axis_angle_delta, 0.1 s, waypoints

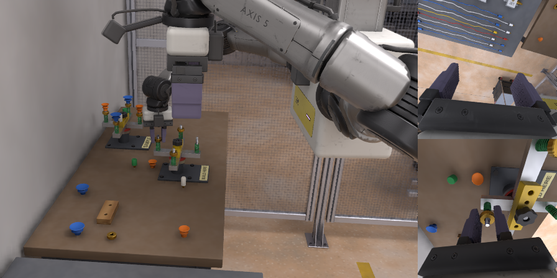R 477 -342 983, 0 0 -100, -99 -15 0, 25. L 380 440 1387, 0 0 -100, 0 -100 0, 94. Base. Camera 379 1058 1592, -5 -92 -40, -100 4 4

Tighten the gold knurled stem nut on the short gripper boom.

right position: 0.0 0.0 0.0; rotation: 0.00 0.00 -1.00 17.1; gripper: 0.0
left position: 0.0 0.0 -0.1
base: 0.0 0.0 0.0
